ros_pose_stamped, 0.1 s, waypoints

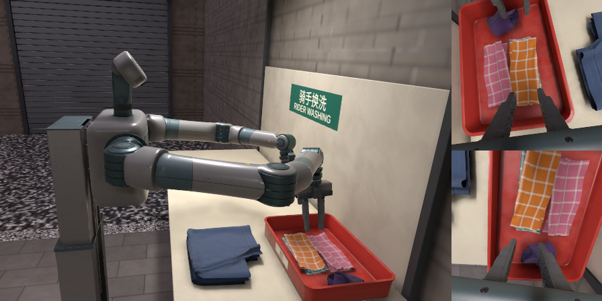R 721 -201 187, 10 -14 -99, 99 -3 10, 42. L 728 -2 186, 8 -37 -92, -99 4 -10, 43. Base. Camera 169 -1130 775, 21 93 -29, 98 -21 4
right_pose: {position: {x: 0.7208, y: -0.2009, z: 0.1865}, orientation: {x: 0.719, y: 0.690, z: -0.013, w: 0.082}}
right_gripper: {position: 0.0424}
left_pose: {position: {x: 0.7285, y: -0.0022, z: 0.1863}, orientation: {x: 0.672, y: -0.715, z: 0.166, w: 0.101}}
left_gripper: {position: 0.0426}
base: {forward: 0.0000, left: 0.0000, turn_left: 0.000}

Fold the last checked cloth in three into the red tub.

right_pose: {position: {x: 0.7185, y: -0.2024, z: 0.1905}, orientation: {x: 0.720, y: 0.689, z: -0.012, w: 0.084}}
left_pose: {position: {x: 0.7269, y: 0.0002, z: 0.1903}, orientation: {x: 0.670, y: -0.716, z: 0.167, w: 0.099}}
base: {forward: 0.0000, left: -0.0004, turn_left: 0.000}
